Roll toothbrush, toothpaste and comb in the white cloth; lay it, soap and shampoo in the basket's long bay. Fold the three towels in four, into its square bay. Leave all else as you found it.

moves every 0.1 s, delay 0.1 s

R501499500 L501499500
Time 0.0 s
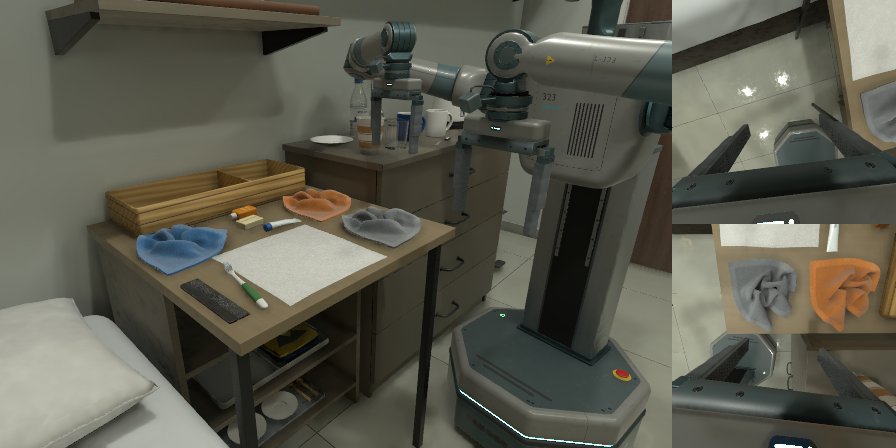C522 R536559525500600500439500579128e520504607 L567570419500600500439500579128e640512377

B501501498
B503505494
B506511487
B510517479
B514522472
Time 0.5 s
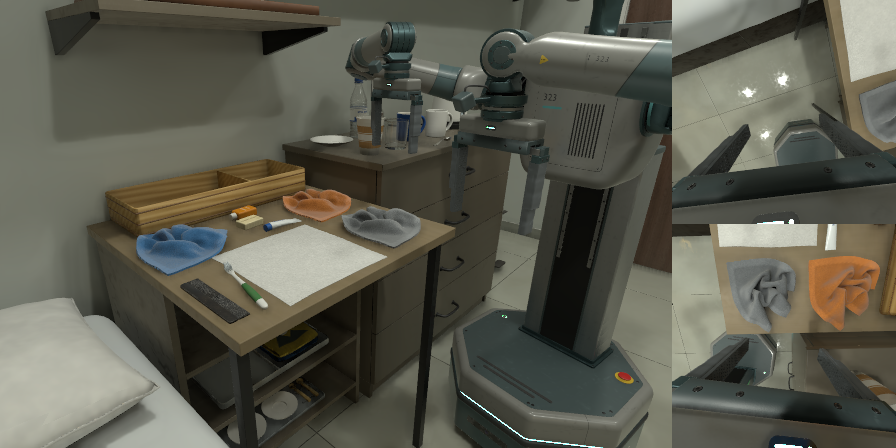C522 R537559525500600500442500581128e523504607 L564569418500600500442500581128e636512374

B517527466
B520532460
B523536454
B526540449
B529544443
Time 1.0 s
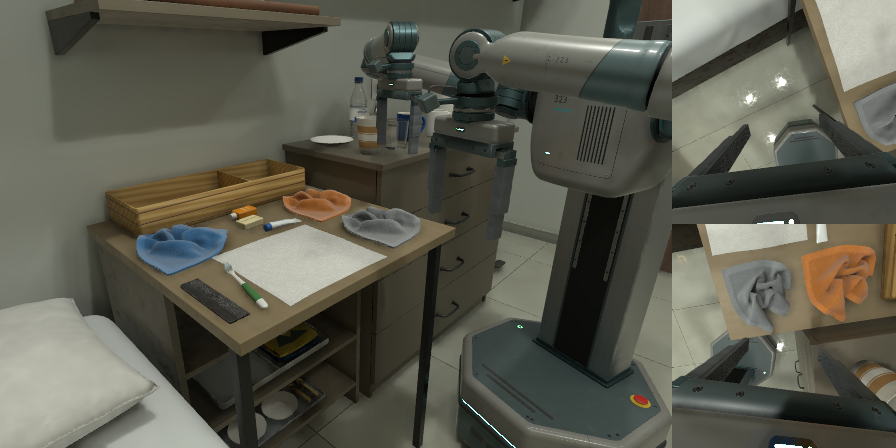C522 R538559524500600500455500589128e537504608 L549569415500600500455500589128e613512360

B531548438
B534552433
B536555430
B538557426
B540559424
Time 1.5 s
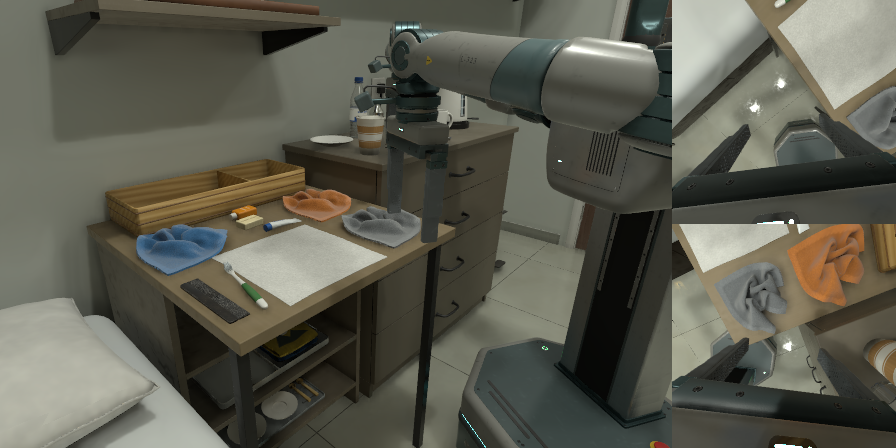C522 R541559523500600500475500597128e555504606 L528569414500600500475500597128e583512348

B542561421
B543562419
B543563418
B543563418
B543563417
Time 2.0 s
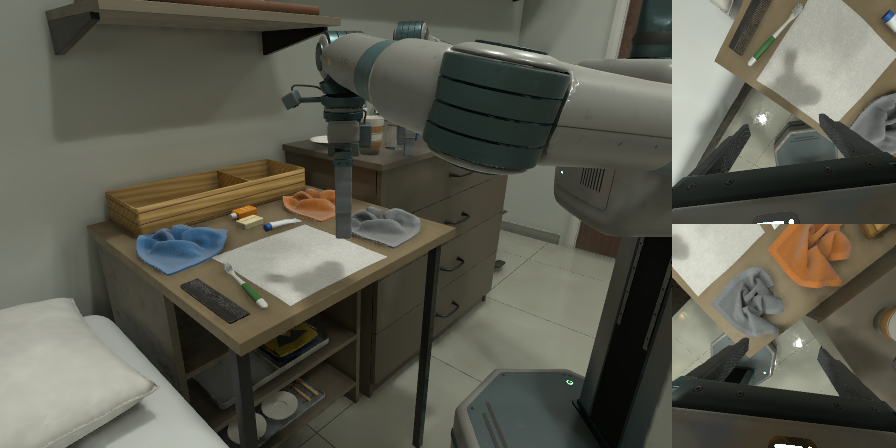C522 R543559521500600500504500600128e581505596 L499570420500600500504500600128e534512341

B543563418
B542562419
B541561421
B540559423
B539557426
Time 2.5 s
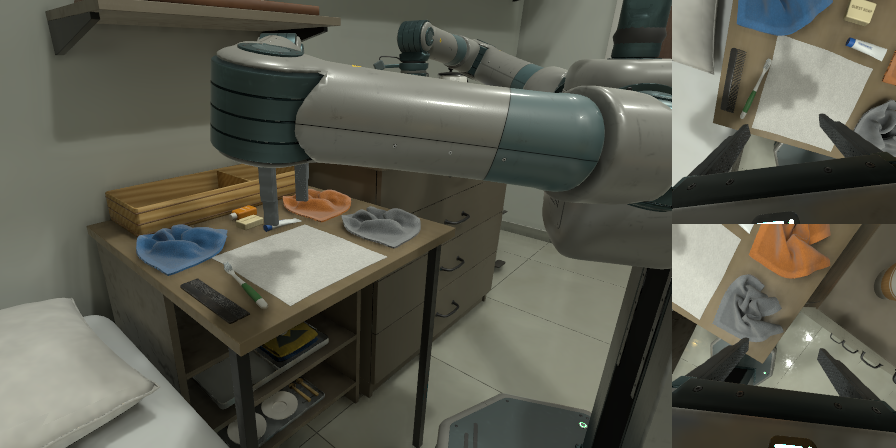C522 R545559518500600500533500594128e603504579 L474569434500600500533500594128e484512349

B537554429
B534551433
B531548438
B529544443
B526540448
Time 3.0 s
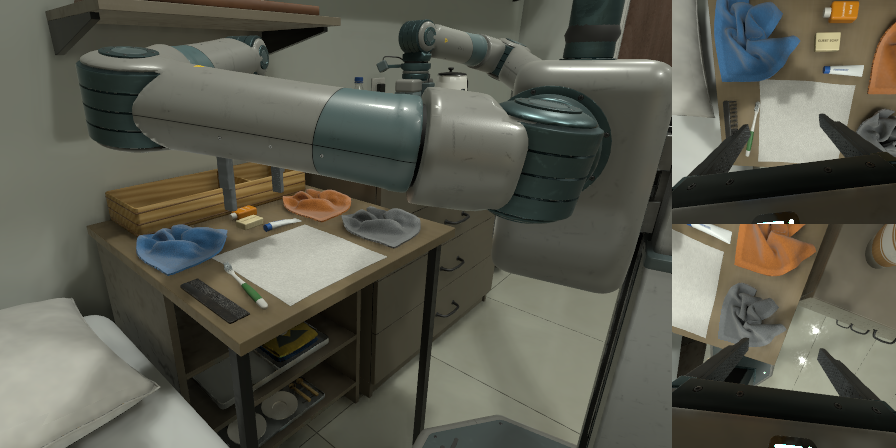C522 R546559515500600500555500584128e618504560 L457570451500600500555500584128e445512367

B523536454
B520532460
B517527466
B513522473
B509516480
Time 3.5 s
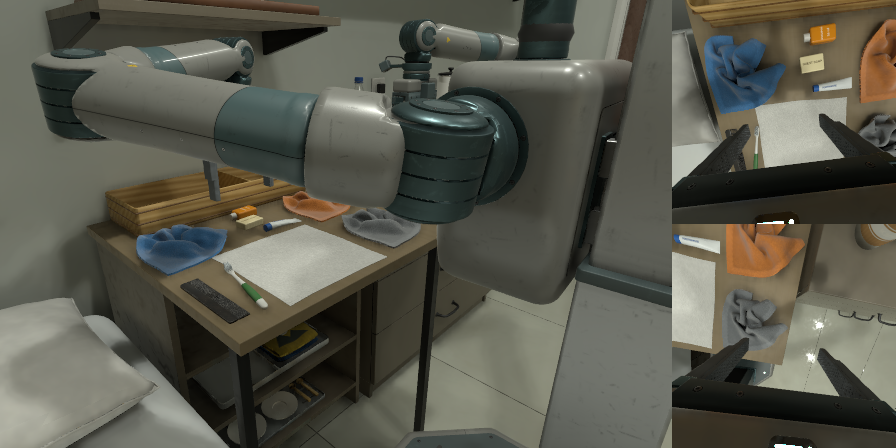C522 R546559513500600500567500574128e624504546 L448570464500600500567500574128e422512383

B506511486
hold
hold
hold
hold
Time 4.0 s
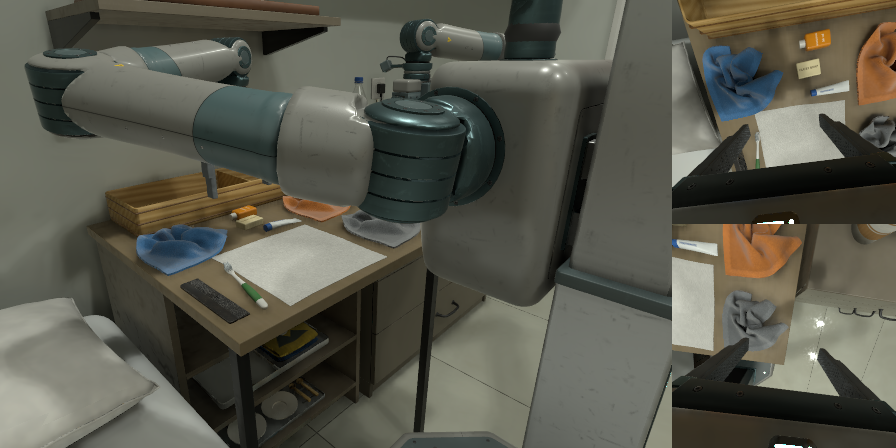C522 R547559513500600500569500572128e625504542 L447569467500600500569500572128e417512388

hold
hold
hold
hold
Re499499501 Le500500501
Re499497501 Le499498501
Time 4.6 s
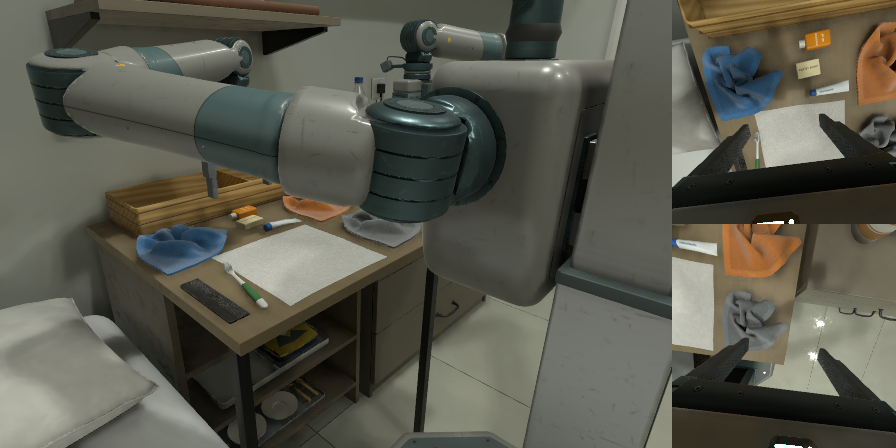C522 R547559513500600500569500572128e625504542 L447569467500600500569500572128e417512388

R500500499e499494501 L500500499e499496501
Re499493502 Le499495501
Re500492502 Le499494501
Re500490502 Le499493500
Re500489502 Le499492500
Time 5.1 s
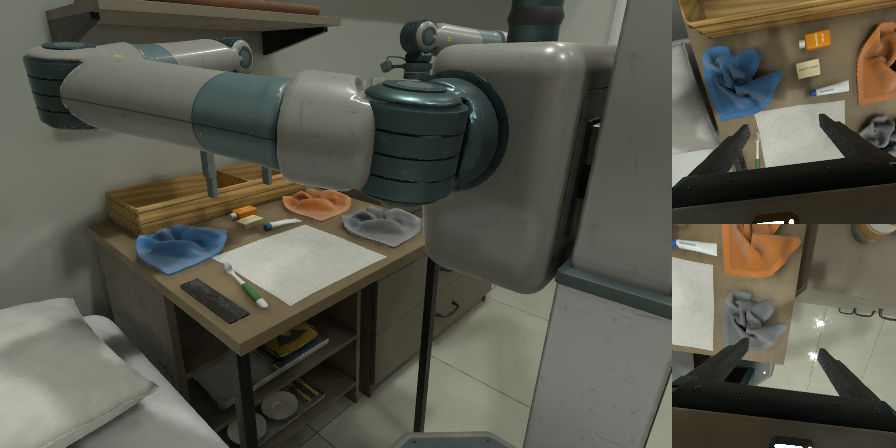C522 R547559513500600500569500572128e626501543 L447570467500600500569500572128e417510388

Re499488502 Le499492500
Re499488502 Le499492500
Re499489502 Le499493501
Re499489502 Le499492501
Re499488502 Le499492501
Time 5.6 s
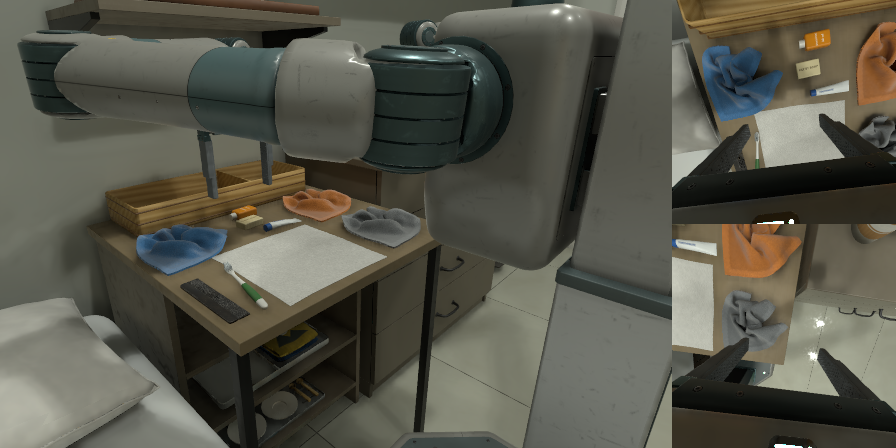C522 R547559513500600500569500572128e626497543 L447570467500600500569500572128e416507388

Re499488502 Le499491500
Re499488502 Le500491501
Re498488502 Le500491501
Re498487502 Le500490501
Re498486502 Le500490501
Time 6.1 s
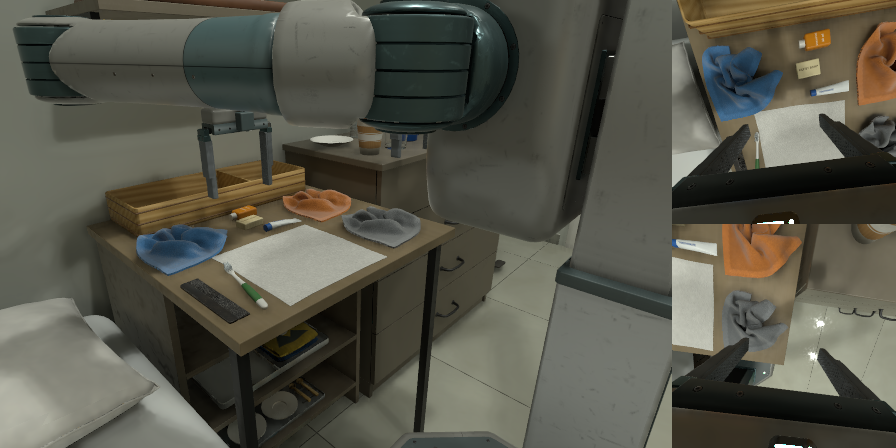C522 R547559513500600500569500572128e626491544 L447570467500600500569500572128e416502388

Re498486502 Le500489501
R501499498e498485502 Le501489501
Re497484502 Le501488501
Re497485501 Le502490502
Re497487501 Le501491501
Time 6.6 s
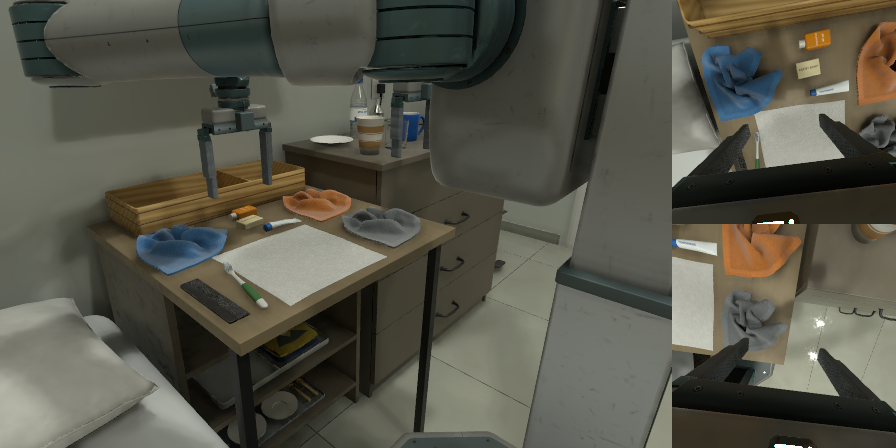C522 R547559513500600500569500572128e626486544 L447570467500600500569500572128e416498388

Re497490501 L501499498e501493501
R500498499e498493501 Le501494501
Re499493501 L500497499
hold
hold
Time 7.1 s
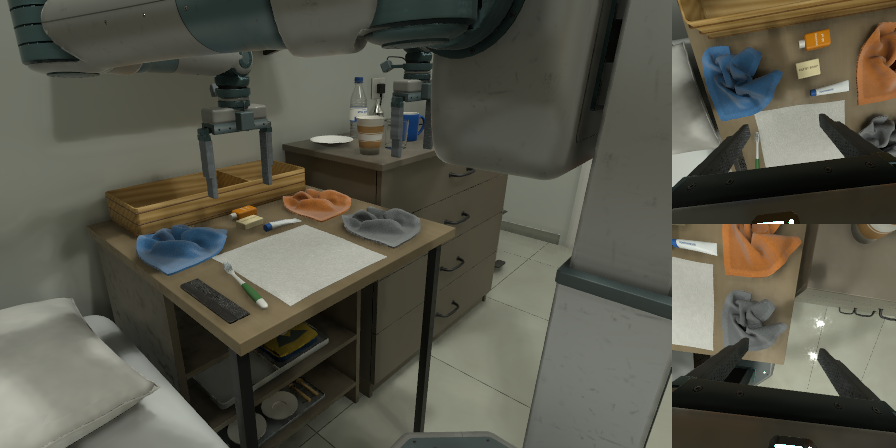C522 R547559513500600500569500572128e625481545 L447569467500600500569500572128e416494388

hold
hold
R484502494500507500493 L500503489500500500494
R468505491500514500486 L499507480500500500488
R455508487500520500500 L498511472
R451509486501522500493 L497512470500500500494
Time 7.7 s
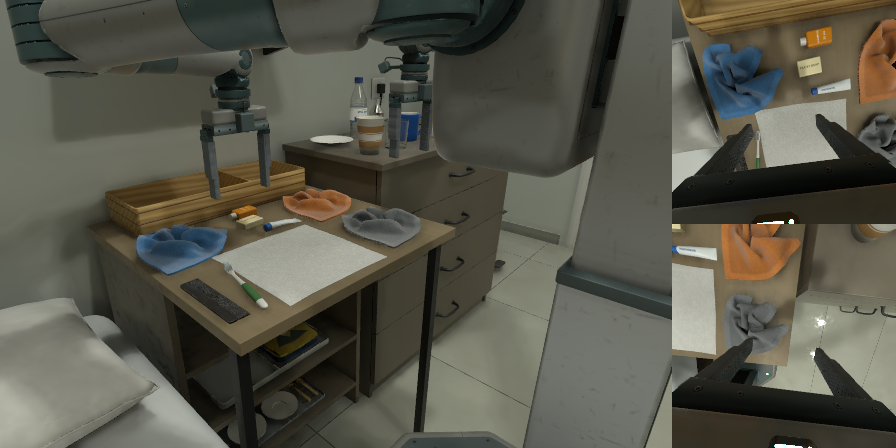C522 R541560512500600500575500566114e615482546 L447571463500600500569500572116e415495384

R452510486501522500500 L498512469
R453511487500522500494 L500512469500500500494
R454512488500522501500e446507499 L499512469
R454513488500523501493e448506498 L499512470500500500494
R455513489501523501500 L499511470
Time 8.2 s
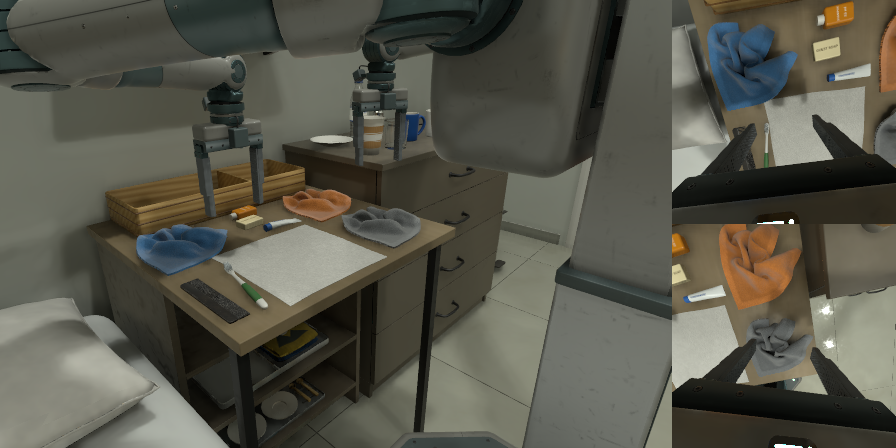C522 R523564507501600500591500541101e596484547 L446576452500600500569500572104e413498375

R455513489500522500493 L499512470500500500494
R456514489500522500500 L499512470
R457514489500522501493 L499512470500500500494
R458515490501522501500 L499512470e498503473
R458515490501522501492 L499512470500500500494
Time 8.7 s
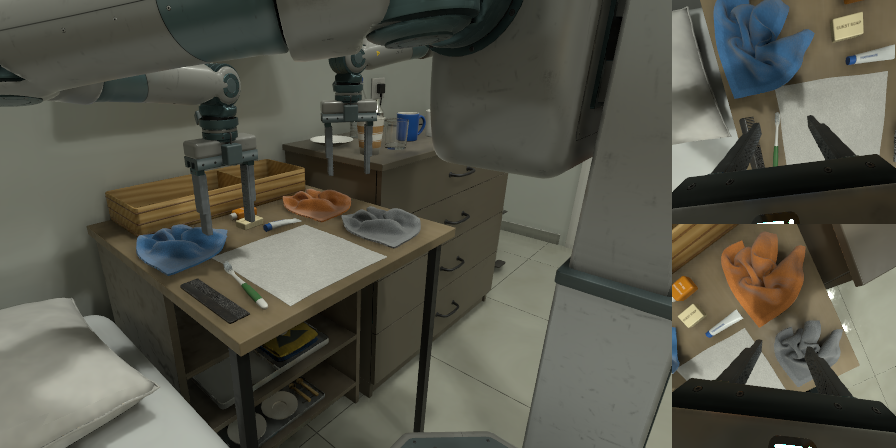C522 R504571503501600500600499510080e576488545 L445581440500600500569500572086e412500363

R459516490500522501500 L499512470
R459517491500523501493 L500512470500500500494
R460517492500523501500 L499512470
R461518492501523501492 L500511471500500500494
R462518492501522501500 L499511470
